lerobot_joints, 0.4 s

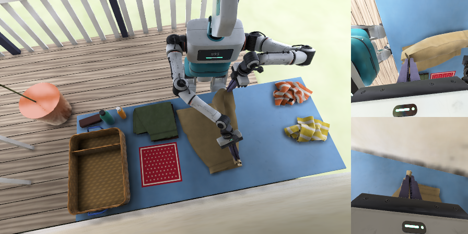R joints 91 -2 -97 49 -105 44 42, 718 108 150, 60 38 -70, 37 -91 -17, 5. L joints 120 37 -86 115 121 -89 1, 341 79 289, 3 -17 -98, 99 16 1, 5. Torso joints 329. Base. Camera 914 -218 1296, -37 -2 -93, 1 100 -3
{"right_j1.pos": 90.7, "right_j2.pos": -2.3, "right_j3.pos": -96.6, "right_j4.pos": 49.0, "right_j5.pos": -104.9, "right_j6.pos": 43.6, "right_j7.pos": 41.9, "right_grip.pos": 4, "left_j1.pos": 120.4, "left_j2.pos": 37.1, "left_j3.pos": -85.8, "left_j4.pos": 115.2, "left_j5.pos": 121.4, "left_j6.pos": -89.2, "left_j7.pos": 0.7, "left_grip.pos": 4, "t1.pos": 328.6, "forward.pos": 0.0, "left.pos": 0.0, "turn_left.pos": 0.0}

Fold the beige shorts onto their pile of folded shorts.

{"right_j1.pos": 89.9, "right_j2.pos": -1.4, "right_j3.pos": -96.7, "right_j4.pos": 49.4, "right_j5.pos": -105.2, "right_j6.pos": 42.4, "right_j7.pos": 41.6, "right_grip.pos": 0, "left_j1.pos": 119.2, "left_j2.pos": 36.6, "left_j3.pos": -86.4, "left_j4.pos": 115.7, "left_j5.pos": 120.2, "left_j6.pos": -88.0, "left_j7.pos": 1.1, "left_grip.pos": 0, "t1.pos": 328.5, "forward.pos": 0.0, "left.pos": 0.0, "turn_left.pos": 0.0}
